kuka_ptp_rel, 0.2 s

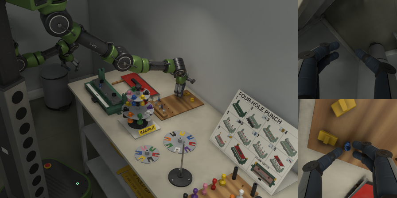R joints 33 43 34 33 -49 125, 667 -543 832, 0 0 -100, -99 -11 0, 19, tips 0 -19 146, 12 18 147, -12 18 147. L joints -17 2 96 -35 -106 -48, 506 167 830, 34 0 -94, -41 90 -15, 32, tips 0 25 145, 12 -24 147, -12 -24 146. Torso joints 675. Base. Camera -893 -1330 2038, 68 44 -58, 56 -83 2

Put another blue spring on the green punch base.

R: GRIP(7.4)
R: SET_thumb({thumb_x 0.0, thumb_y 2.9, thumb_z 0.0})
R: SET_index({index_x 0.0, index_y -2.9, index_z 0.0})
R: SET_middle({middle_x 0.0, middle_y -2.9, middle_z 0.0})
